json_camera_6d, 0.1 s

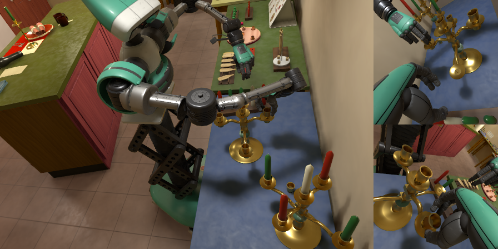R 328 -58 1059, 21 68 71, -61 -48 64, 36, tips 15 21 125, 24 72 125, 6 72 125, -10 40 66, -21 39 60. L 261 -238 1224, 21 68 70, -31 -64 71, 42, tips 16 -18 124, 23 -75 125, 6 -75 125, -10 -40 66, -21 -39 60. Base. Camera 1022, -22 -68 -70
{"right": {"position": [0.328, -0.058, 1.059], "rotation": [-0.768, 0.561, -0.310, -0.606, -0.477, 0.637], "gripper": 0.036, "thumb": [0.015, 0.021, 0.125], "index": [0.024, 0.072, 0.125], "middle": [0.006, 0.072, 0.125], "ring": [-0.010, 0.040, 0.066], "little": [-0.021, 0.039, 0.060]}, "left": {"position": [0.261, -0.238, 1.224], "rotation": [-0.928, 0.366, -0.071, -0.306, -0.639, 0.706], "gripper": 0.042, "thumb": [0.016, -0.018, 0.124], "index": [0.023, -0.075, 0.125], "middle": [0.006, -0.075, 0.125], "ring": [-0.010, -0.040, 0.066], "little": [-0.021, -0.039, 0.060]}, "base": [0.000, 0.000, 0.000]}

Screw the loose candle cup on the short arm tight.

{"right": {"position": [0.328, -0.057, 1.059], "rotation": [-0.785, 0.544, -0.298, -0.584, -0.488, 0.649], "gripper": 0.028, "thumb": [0.015, 0.028, 0.125], "index": [0.024, 0.066, 0.125], "middle": [0.006, 0.066, 0.125], "ring": [-0.010, 0.040, 0.066], "little": [-0.021, 0.039, 0.060]}, "left": {"position": [0.261, -0.239, 1.225], "rotation": [-0.928, 0.366, -0.070, -0.305, -0.639, 0.706], "gripper": 0.042, "thumb": [0.016, -0.018, 0.124], "index": [0.023, -0.076, 0.125], "middle": [0.006, -0.075, 0.126], "ring": [-0.010, -0.041, 0.065], "little": [-0.021, -0.039, 0.060]}, "base": [0.000, 0.000, 0.000]}
